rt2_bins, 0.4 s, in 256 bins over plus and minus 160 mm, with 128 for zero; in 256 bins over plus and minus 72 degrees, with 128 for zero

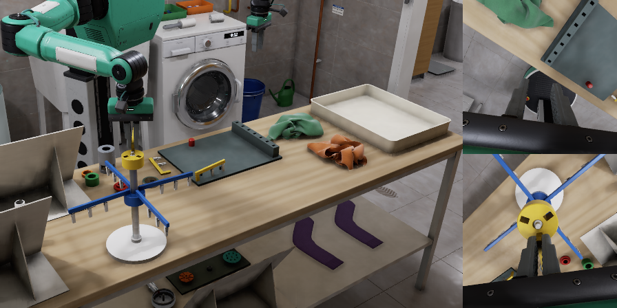R 603 -621 320, 0 0 -100, -81 -58 0, 7. L 547 187 358, 0 0 -100, -1 -100 0, 31. Base. Camera 1459 -1650 1017, -42 77 -48, 87 50 4

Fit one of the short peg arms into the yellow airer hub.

0 129 128 121 128 128 128 255 128 128 128 128 128 128 184 128 128 128
